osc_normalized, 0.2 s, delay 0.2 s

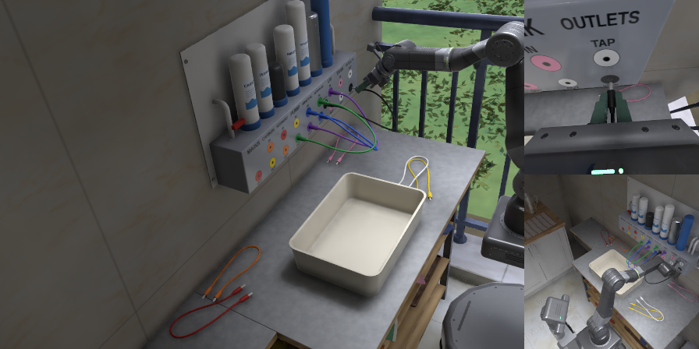R 701 -129 1125, 71 -1 -70, -2 -100 0, 12. Base. Camera -15 1428 1992, 51 -64 -58, -83 -54 -13

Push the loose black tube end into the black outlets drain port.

[0.038, 0.000, 0.003, -0.002, -0.009, 0.001, 0.99, 0.000, 0.000, 0.000]
